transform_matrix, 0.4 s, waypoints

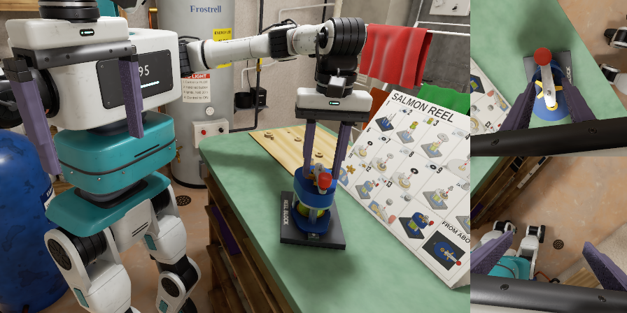R 297 -226 290, 0 0 -100, 0 -100 0, 128. L 538 99 167, 0 0 -100, -92 -40 0, 48. Base. Camera 670 -462 476, -46 76 -45, 85 52 1
right matrix: 1.000 -0.001 0.001 0.297 -0.001 -1.000 0.001 -0.226 0.001 -0.001 -1.000 0.290; gripper: 0.128
left matrix: 0.400 -0.916 0.001 0.538 -0.916 -0.400 -0.002 0.099 0.002 0.000 -1.000 0.167; gripper: 0.048
base: 0.000 0.000 0.000

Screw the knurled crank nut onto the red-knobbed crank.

left matrix: 0.441 -0.898 0.000 0.536 -0.898 -0.441 -0.003 0.107 0.003 0.001 -1.000 0.217
